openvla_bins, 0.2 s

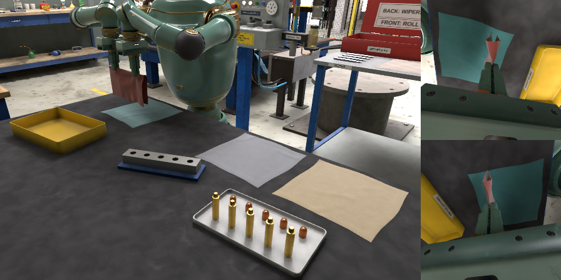R -387 -299 1298, 0 90 43, 68 -31 66, 2. L -282 -253 1200, 0 90 44, -69 32 -65, 2. Base. Camera 486, 0 -90 -44

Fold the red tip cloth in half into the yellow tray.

128 128 128 128 128 128 0 128 128 128 128 128 128 3 128 128 128
